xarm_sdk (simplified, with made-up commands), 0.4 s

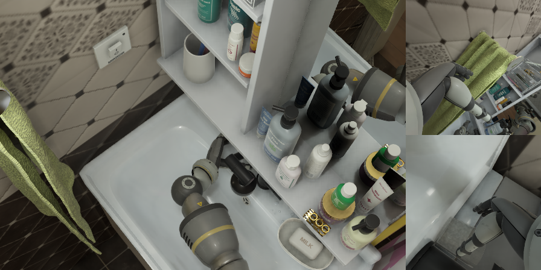R 609 -566 878, 1 -96 -28, 99 4 -10, 81, tips 11 -9 103, 18 86 105, 3 90 105, -10 90 102, -23 85 87. L 380 -80 1507, 29 -94 -14, -95 -31 6, 81, tips 13 10 103, 18 -89 104, 3 -90 105, -11 -90 102, -24 -88 86. Camera 136 -340 2186, 38 -10 -92, -21 -98 2
right.set_servo_cartesian([609.2, -565.6, 877.6, -160.2, 72.9, 111.5])
right.set_gripper_position(850)
right.move_thumb(11.2, -9.0, 103.5)
right.move_index(17.6, 85.6, 105.4)
right.move_middle(3.2, 90.0, 104.8)
right.move_ring(-10.1, 89.6, 102.4)
right.move_little(-23.1, 85.1, 87.3)
left.set_servo_cartesian([380.2, -80.3, 1507.0, 158.7, -81.2, -51.2])
left.set_gripper_position(850)
left.move_thumb(12.7, 10.4, 103.3)
left.move_index(17.7, -89.1, 104.2)
left.move_middle(3.4, -89.6, 105.2)
left.move_ring(-10.5, -90.1, 102.1)
left.move_little(-23.6, -87.9, 85.7)

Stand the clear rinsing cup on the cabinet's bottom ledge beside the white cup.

right.set_servo_cartesian([596.0, -569.1, 871.1, -160.1, 72.9, 108.4])
right.move_thumb(12.2, -10.0, 103.5)
right.move_index(17.8, 89.1, 103.6)
right.move_middle(3.2, 90.1, 104.7)
right.move_ring(-10.1, 89.8, 102.4)
right.move_little(-23.7, 87.6, 85.6)
